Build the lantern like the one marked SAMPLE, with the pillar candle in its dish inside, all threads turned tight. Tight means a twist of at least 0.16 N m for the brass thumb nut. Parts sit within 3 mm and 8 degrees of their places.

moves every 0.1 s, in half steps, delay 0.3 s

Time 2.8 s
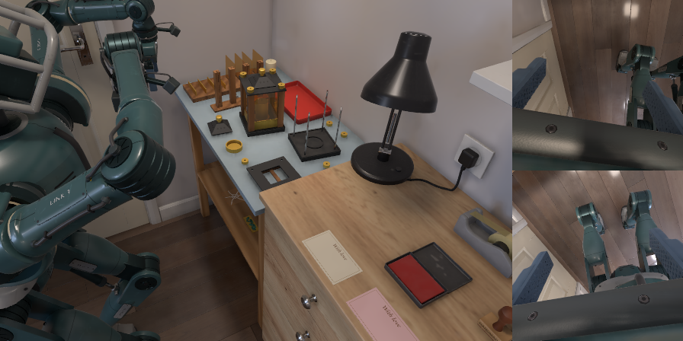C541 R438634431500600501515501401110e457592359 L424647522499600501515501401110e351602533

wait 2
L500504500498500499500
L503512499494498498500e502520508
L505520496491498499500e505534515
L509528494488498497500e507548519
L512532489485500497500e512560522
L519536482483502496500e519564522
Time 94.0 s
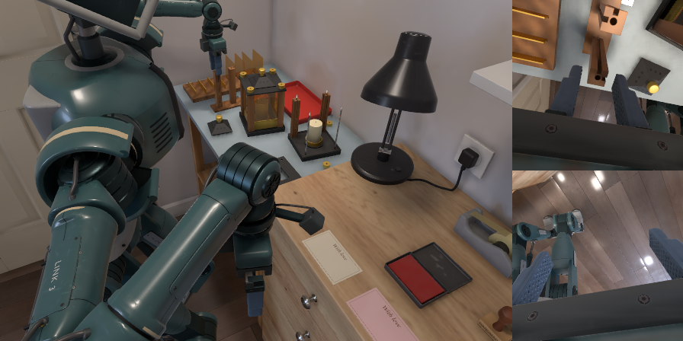C541 R498631336500600500511500401110e450600283 L467667570500600500544500410035e397598545

L500504500
hold
L500500500500500500477
hold
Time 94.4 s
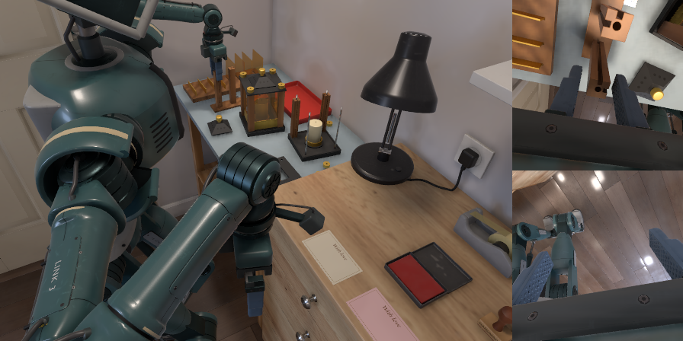C541 R498631336500600500511500401110e450600283 L467670570500600500544500410035e398598546

hold
hold
hold
hold
hold
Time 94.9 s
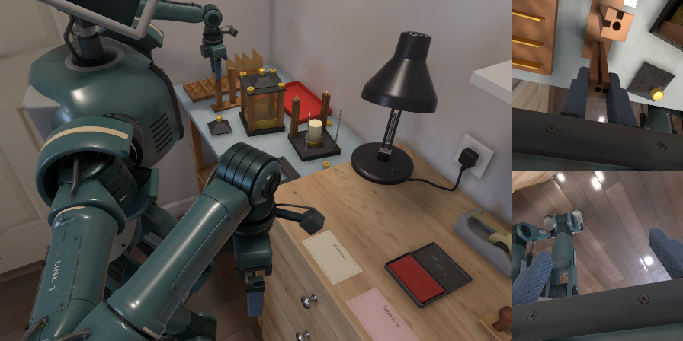C541 R498631336500600500511500401110e450600283 L467670570500600500544500410019e398598546

L500500500500500500490
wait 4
L500486500
L500470500e492506497
L501444496e491508496
L504428486500498500500
L509434461499492502500
L516454432499486502500
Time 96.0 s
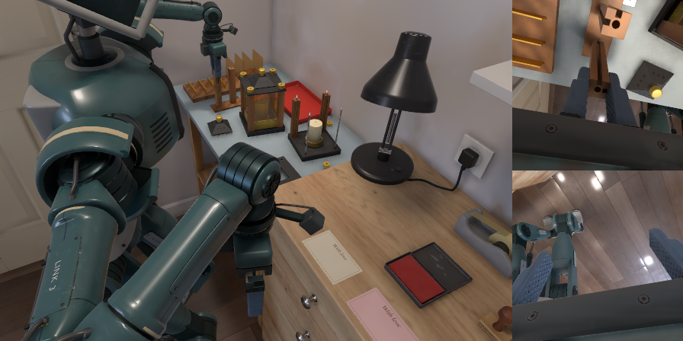C541 R498631336500600500511500401110e450600283 L467666569500600500544500410019e397599545

L521474409500482500500
L525484397500480500500
L527486393497478501500
L530486393497478501500e536508514
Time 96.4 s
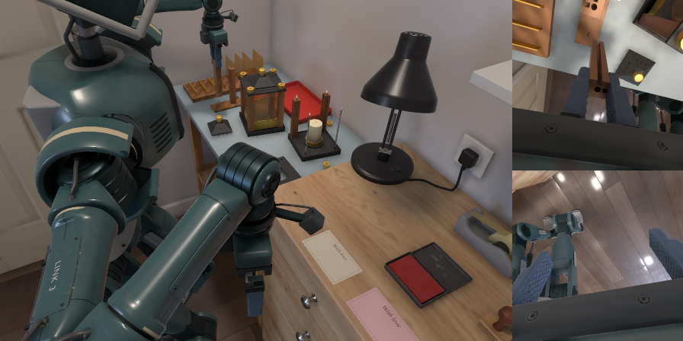C541 R498631336500600500511500401110e450600283 L470654560500600501550501413019e396598545

L537482395497474501500e553512518
L545478403500470500500
L555474409500466500500
L565470416497464501500
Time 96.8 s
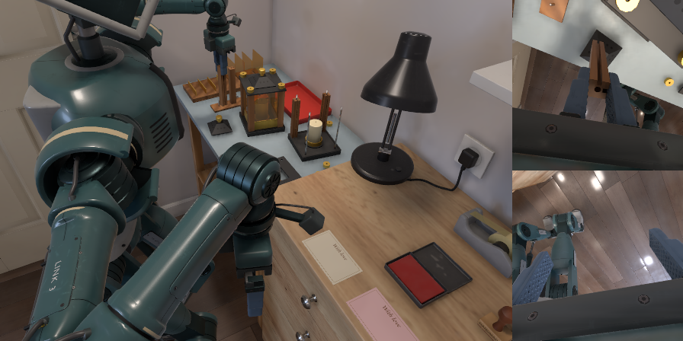C541 R498631336500600500511500401110e450600283 L475651540500600501561500421019e400599547

L571466420497462501500
L572464423498460499500
L572464423500458500500
L574464424500458500500e619490479
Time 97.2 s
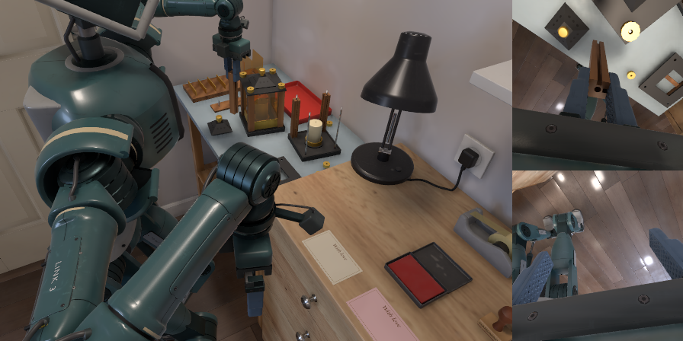C541 R498631336500600500511500401110e451600283 L488645519500600500580501440019e425601551

L574466424500460500500
L573466426498460499500
L573464426498458499500
L577462433500458500500
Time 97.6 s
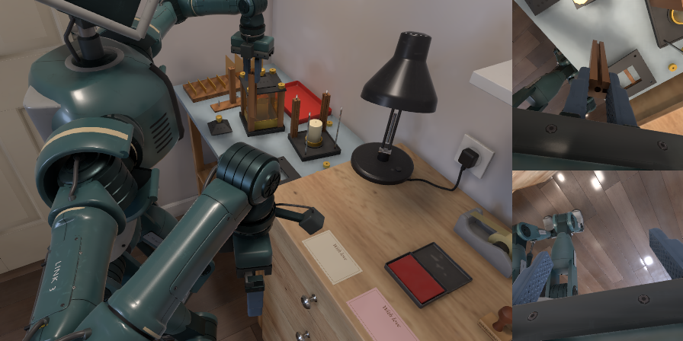C541 R498631336500600500511500401110e451600283 L504637503500600501594501466019e450599548

L586462456500458500500e582468448
L594464485500456500500e562460452
L594466514498458499500e544466462
L585476531498464499500
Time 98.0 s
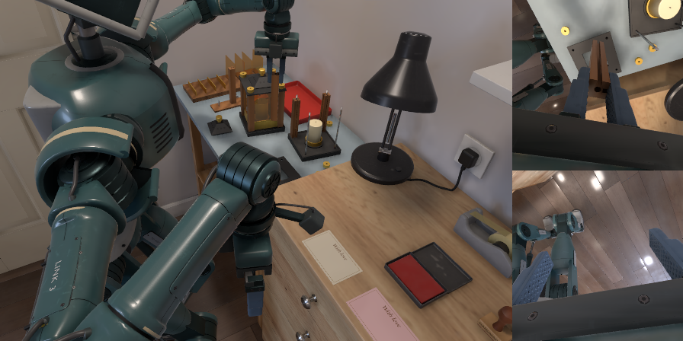C541 R498631336500600500511500401110e450600283 L520629489500600501600501495019e471595538

L560494532500474500500
L537506524501484498500
L517508514
hold
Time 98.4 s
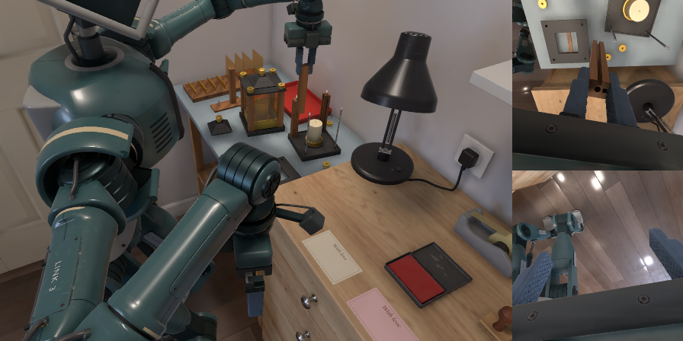C541 R498631336500600500511500401110e450600283 L538623492499600500597501523019e479590531

hold
hold
L501502503
L502506504500498500500
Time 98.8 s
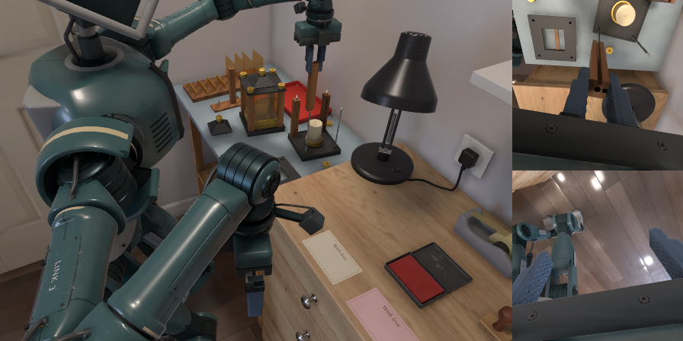C541 R498631336500600500511500401110e450600283 L541624494500600501596500527019e479590530

L505510503
L503512502
L500512500
L500510500
L500510500
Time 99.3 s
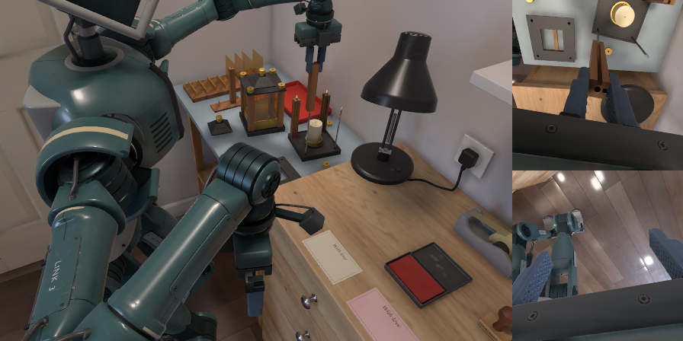C541 R498631336500600500511500401110e450600283 L542626495500600501596500528019e479591530

L500512500
L500512500
L500512500
L500510500
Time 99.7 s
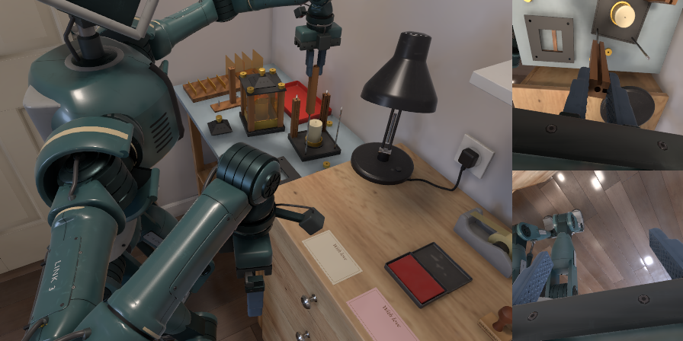C541 R498631336500600500511500401110e450600283 L542628495500600501596500528019e479592531

hold
hold
hold
L499512502
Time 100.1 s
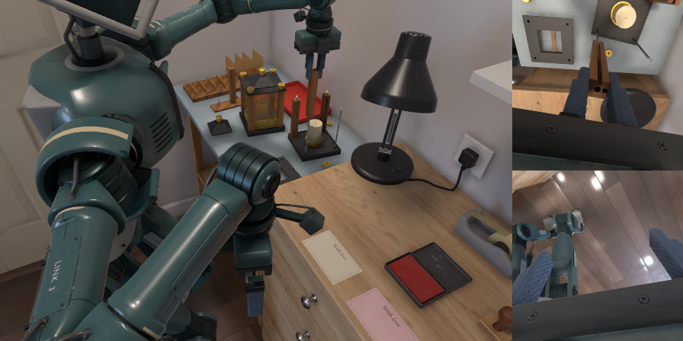C541 R498631336500600500511500401110e450600283 L542630495500600501596500528019e479593531

L499526502
L499546502
L500562500503500499500
L501574503e497526505
L501578503e498524503
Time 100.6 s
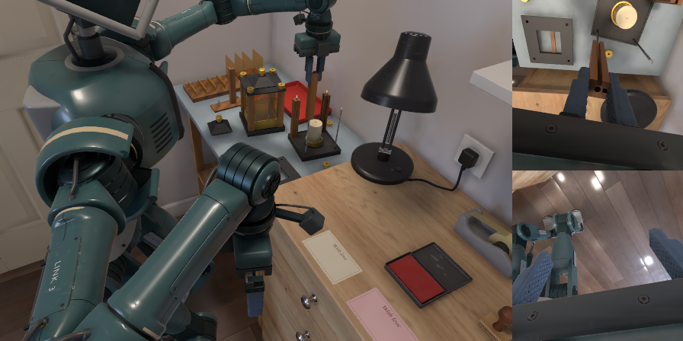C541 R498631336500600500511500401110e450600283 L542634495500600500596500528019e478595532

L501578506503498499500e498524503
L501582506
L500576507
L500570507
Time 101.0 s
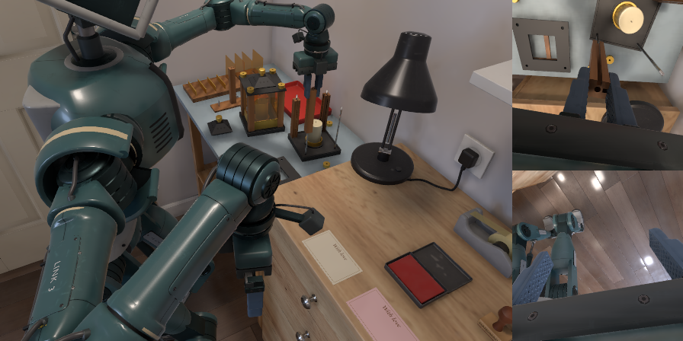C541 R498631336500600500511500401110e450600283 L542649494501600501596499528019e478601533

L500552507
L500538507
L500524507
L500516507499498502500
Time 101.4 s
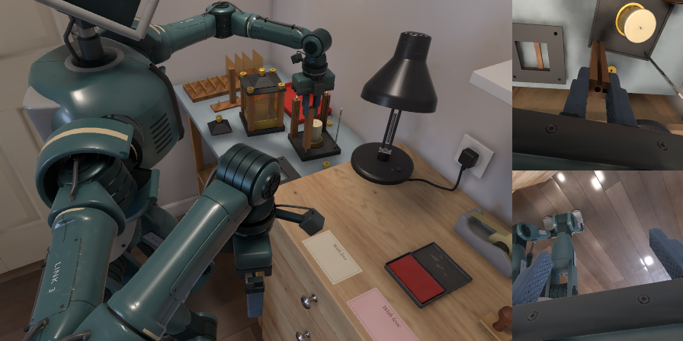C541 R498631336500600500511500401110e450600283 L542661494501600502596499528019e478605533

L500508507
hold
L500502507500500500500
hold
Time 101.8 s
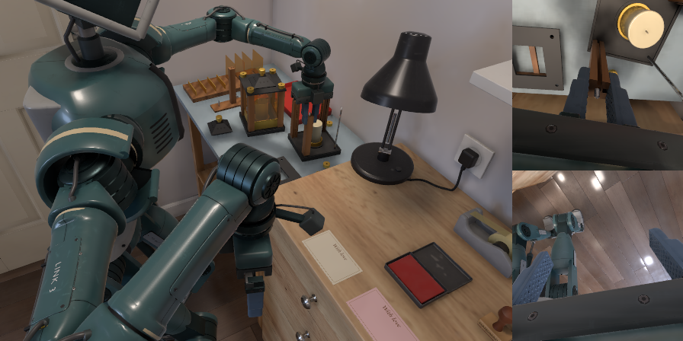C541 R498631336500600500511500401110e450600283 L542667494500600501596500528019e478608532

L500500500
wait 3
L501500503500500500513
hold
hold
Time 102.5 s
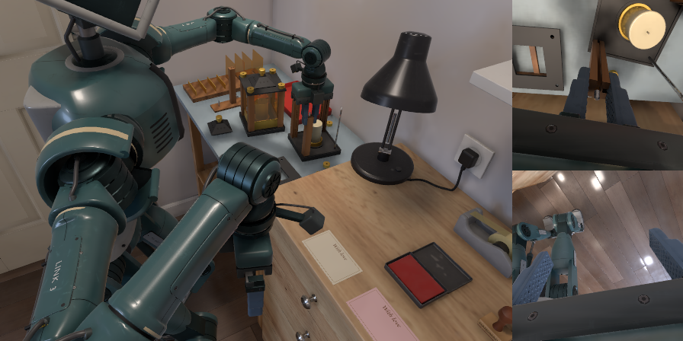C541 R498631336500600500511500401110e451600283 L542667494500600501596500528019e478608532

hold
hold
hold
hold
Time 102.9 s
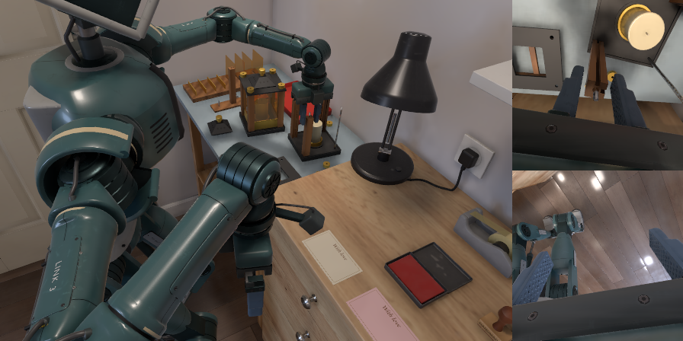C541 R498631336500600500511500401110e451600283 L542667494500600501596500528032e478608532

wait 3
L499488502
L499472504
L499446504
L499430502500502500504
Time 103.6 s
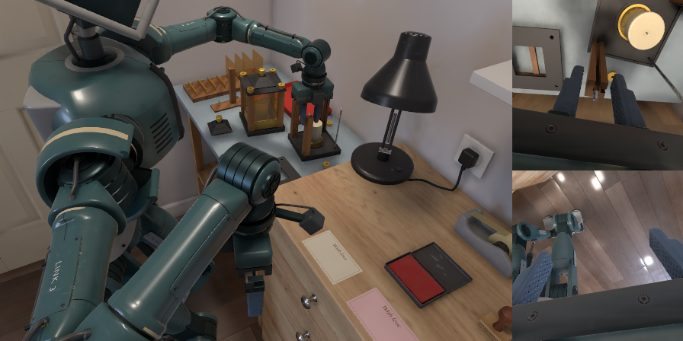C541 R498631336500600500511500401110e450600283 L542666494500600501596500528032e478607532

L493432507500510500500
L484448521500522500500
L468466546500546500500
L451478568500570500500
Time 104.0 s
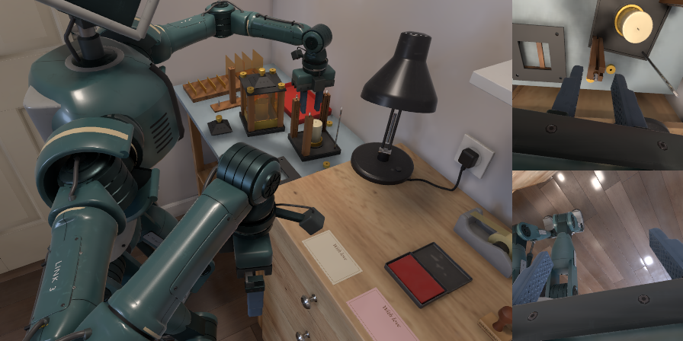C541 R498631336500600500511500401110e450600283 L541654495500600501597500526036e477603533

L439484582499582497500e421492548
L437486585499588497500e417490546
L437486585501590498500e416496541
L436486587502592501500e420496531
